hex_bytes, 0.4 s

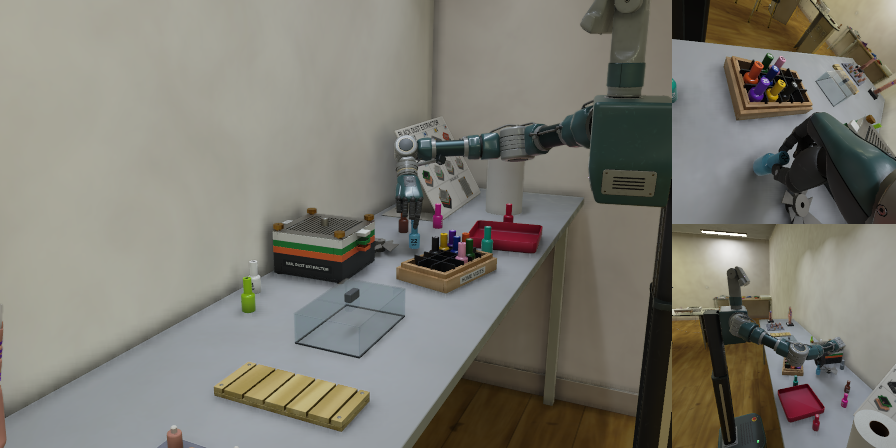R 218 511 1849, 0 100 0, 2 0 -100, 6, tips 15 32 124, 15 61 125, 7 44 73, -9 40 64, -21 39 58. Base. Camera 1488, 0 27 96, 100 2 0

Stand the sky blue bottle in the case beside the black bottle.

811A214D4800800800FFF80280F8068027EE8048018027E18008077EB7FD8007D8800800800
